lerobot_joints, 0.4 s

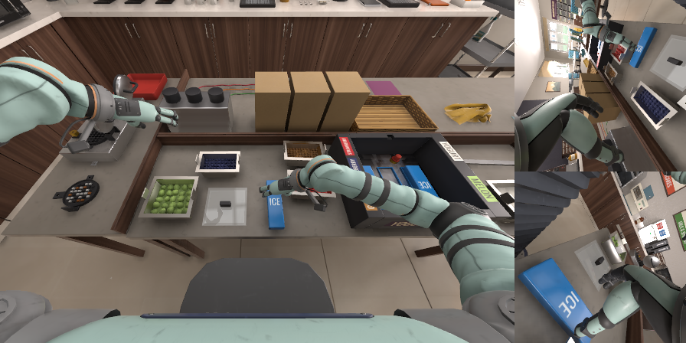R joints 41 48 -54 121 76 -65 -9, 383 -64 84, 26 1 -97, -2 100 0, 72, tips 13 -3 105, 18 82 105, 3 82 105. L joints 41 86 -23 125 103 -59 -23, 471 256 309, 56 12 -82, -21 98 0, 66, tips 13 0 104, 20 -78 105, 5 -79 106. Torso joints 264. Base. Head 0 50. Camera 122 1 607, 56 0 -83, 0 -100 0
{"right_j1.pos": 40.8, "right_j2.pos": 47.7, "right_j3.pos": -53.5, "right_j4.pos": 120.6, "right_j5.pos": 75.6, "right_j6.pos": -65.5, "right_j7.pos": -9.1, "right_grip.pos": 90, "right_thumb_x.pos": 13.1, "right_thumb_y.pos": -3.4, "right_thumb_z.pos": 104.7, "right_index_x.pos": 17.7, "right_index_y.pos": 81.6, "right_index_z.pos": 105.5, "right_middle_x.pos": 3.2, "right_middle_y.pos": 81.7, "right_middle_z.pos": 105.4, "left_j1.pos": 41.1, "left_j2.pos": 86.2, "left_j3.pos": -22.6, "left_j4.pos": 124.9, "left_j5.pos": 103.2, "left_j6.pos": -58.7, "left_j7.pos": -22.7, "left_grip.pos": 82, "left_thumb_x.pos": 12.5, "left_thumb_y.pos": 0.0, "left_thumb_z.pos": 104.5, "left_index_x.pos": 20.2, "left_index_y.pos": -78.4, "left_index_z.pos": 105.4, "left_middle_x.pos": 5.4, "left_middle_y.pos": -78.6, "left_middle_z.pos": 105.7, "t1.pos": 264.2, "forward.pos": 0.0, "left.pos": 0.0, "turn_left.pos": 0.0, "pan.pos": 0.0, "tilt.pos": 50.1}

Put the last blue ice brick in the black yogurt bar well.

{"right_j1.pos": 39.5, "right_j2.pos": 47.1, "right_j3.pos": -54.0, "right_j4.pos": 119.2, "right_j5.pos": 74.2, "right_j6.pos": -64.1, "right_j7.pos": -11.0, "right_grip.pos": 90, "right_thumb_x.pos": 13.2, "right_thumb_y.pos": -3.4, "right_thumb_z.pos": 104.7, "right_index_x.pos": 17.7, "right_index_y.pos": 81.5, "right_index_z.pos": 105.5, "right_middle_x.pos": 3.2, "right_middle_y.pos": 81.9, "right_middle_z.pos": 105.4, "left_j1.pos": 41.2, "left_j2.pos": 86.2, "left_j3.pos": -22.6, "left_j4.pos": 124.9, "left_j5.pos": 103.2, "left_j6.pos": -58.7, "left_j7.pos": -22.7, "left_grip.pos": 81, "left_thumb_x.pos": 12.6, "left_thumb_y.pos": 0.3, "left_thumb_z.pos": 104.5, "left_index_x.pos": 20.2, "left_index_y.pos": -78.4, "left_index_z.pos": 105.4, "left_middle_x.pos": 5.4, "left_middle_y.pos": -78.5, "left_middle_z.pos": 105.7, "t1.pos": 264.1, "forward.pos": 0.0, "left.pos": 0.2, "turn_left.pos": 0.0, "pan.pos": -0.1, "tilt.pos": 50.0}
